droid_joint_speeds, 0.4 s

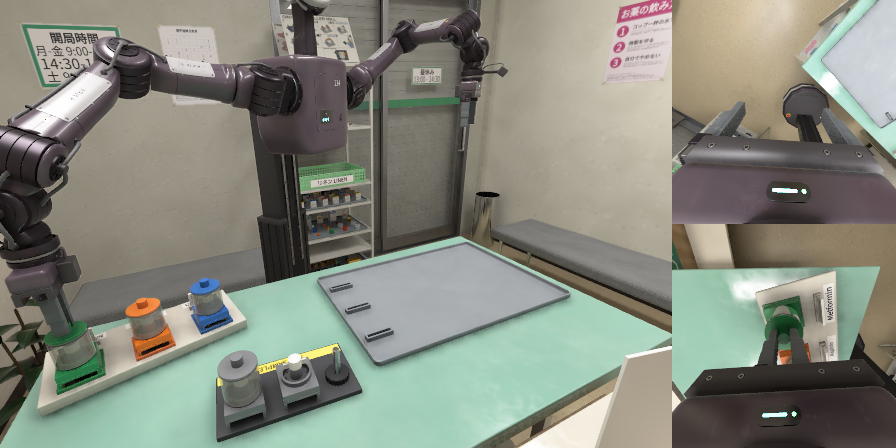R joints 64 117 -107 67 -55 26 -12, 50 -755 126, 0 -1 -100, -85 52 -1, 17. L joints 145 42 -137 99 -80 36 134, 483 284 376, 0 0 -100, 0 -100 0, 110. Torso joints 841. Base. Camera 689 -893 452, -50 79 -35, 86 52 -5

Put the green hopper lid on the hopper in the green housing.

[0.03, -0.05, -0.09, -0.05, 0.06, 0.02, 0.01, 0.92, 0.00, -0.01, 0.01, 0.00, 0.00, 0.00, 0.01, 0.00, 0.000, 0.000, 0.000, 0.000]
